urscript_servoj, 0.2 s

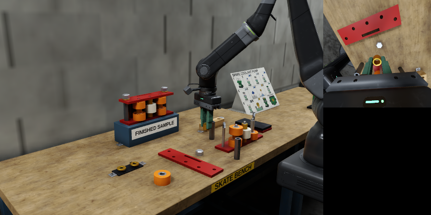R joints -31 32 100 0 47 -47, 452 159 128, 0 1 -100, 98 -21 0, 24. Torso joints 510. Base. Camera -263 1031 504, 72 -64 -26, -67 -74 -1
servoj([-0.5367, 0.5581, 1.7540, 0.0072, 0.8265, -0.8227])
rq_move(200)
set_torso([0.510])
set_base([0.000, 0.000, 0.0000])

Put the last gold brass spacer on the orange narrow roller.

servoj([-0.4381, 0.4954, 1.8043, 0.0004, 0.8423, -0.9166])
rq_move(255)
set_base([0.000, 0.000, 0.0002])
